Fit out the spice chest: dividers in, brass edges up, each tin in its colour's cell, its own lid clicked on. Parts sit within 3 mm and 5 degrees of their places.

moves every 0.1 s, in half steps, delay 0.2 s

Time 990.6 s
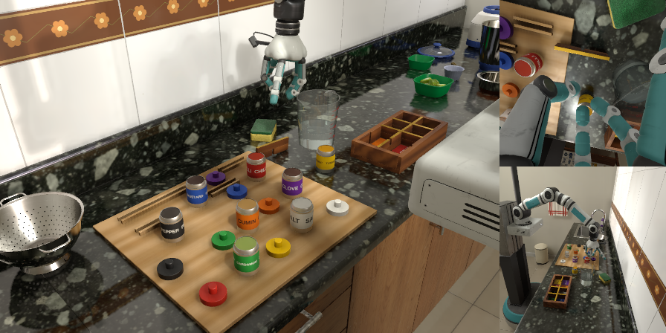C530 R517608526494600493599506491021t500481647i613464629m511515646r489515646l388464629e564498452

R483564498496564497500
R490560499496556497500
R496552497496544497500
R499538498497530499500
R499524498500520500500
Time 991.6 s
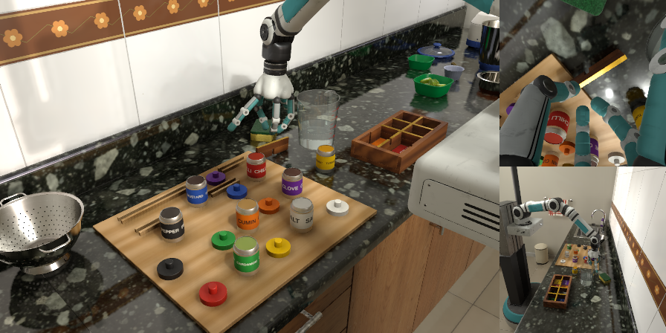C530 R511629526492599493570500428021t500481647i613464629m511515646r489515646l388464629e560512456

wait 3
R503514498
R505530497
R503542498
R502542499
R503534496
R502518499
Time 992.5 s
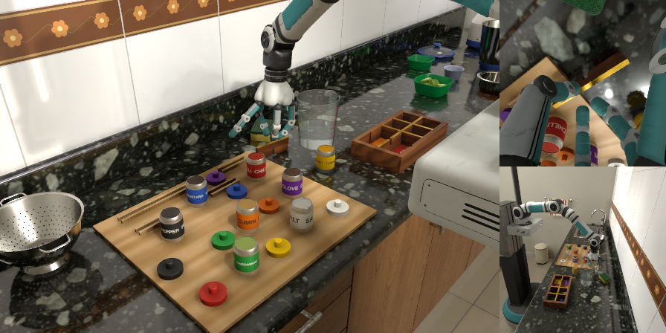C530 R512635526492599493570500428021t500481647i613464629m511515646r489515646l387464629e559516457

R502506499
hold
hold
R502500499t500504500m498498500r502497500
Rt500505500m497496500r503496500
Rt500505500
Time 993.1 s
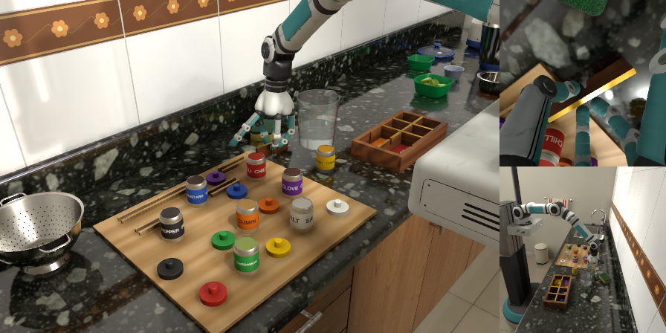C530 R512641526492599493570500428021t500481647i613464629m511515646r489515646l387464629e559520458

Rt500505500m497496500r503496500
Rt500505500m497496500r503496500
Rt500505500m497496500r503496500
Rt500501500m497495500r501499500
Rt500507496i499500501m497495496r504495496l501500501
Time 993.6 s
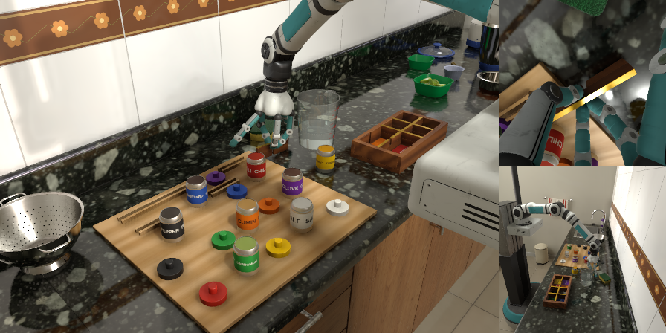C530 R512641526492599493570500428009t500488647i613464629m507511647r492510647l387464629e559520458

Rt500517489i497501503m491487490r510487490l505501504
Rt500526480i494502505m486481483r514481483l506502505
R502488499t500527478i492502506m485480482r515480482l506502505
R503474496t500527480i494502505r514480483l506502505
R503454496i494502505l506502505
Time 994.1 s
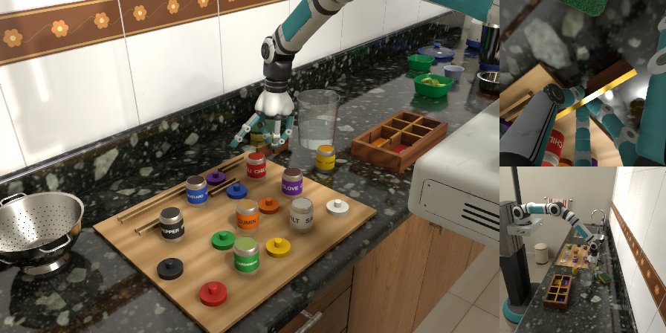C530 R512641526492599493570500428004t500491646i609465633m506509646r494509646l392465633e559520458

R502434499500498500500t500526481i494502504l506502504
R504412500503490501500i494502504l506502504
R509394500503480501500i494502504l506502504
R523382496503468501500i493502504l507502504
R541380496504460500500l507502504
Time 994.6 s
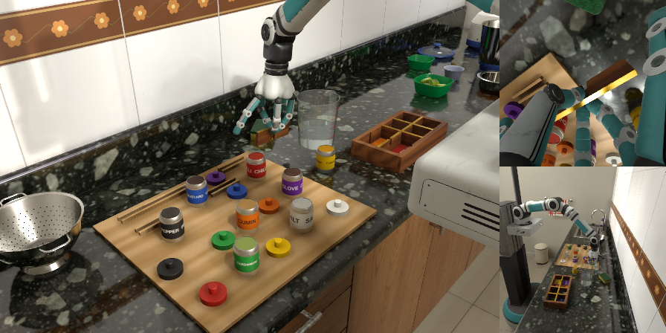C530 R512624526492600494573502432004t500491646i599468640m506509646r494509646l401468640e561505454

R567390497504454500500
R589410496504450500500i496501502l505502502
R607438495504446500500
R621462495503444498500
R628486496503444498500i498501501m486479482
